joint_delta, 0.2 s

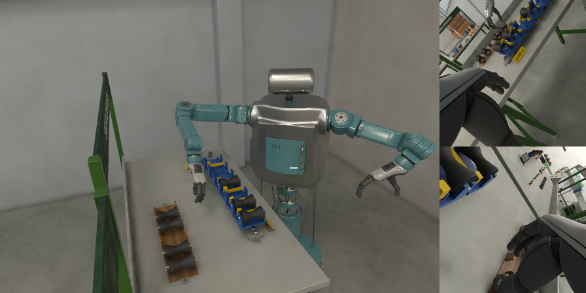R joints 119 59 -118 103 82 -41 4, 566 -282 127, 15 -17 -97, 75 66 0, 46, tips 15 16 124, 21 77 125, 4 77 126. L joints 55 75 -25 94 111 -91 -52, 437 400 191, 0 0 -100, -34 94 0, 96, tips 15 22 118, 21 -115 119, 5 -115 120. Torso joints 278. Base. Camera 1527 253 849, -83 -36 -42, -38 92 -5

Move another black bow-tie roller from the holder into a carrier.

R445516537346711494253501t500500500i500500500m500500500 L502502501502502499502500t500500500i500500500 T499 B500500500
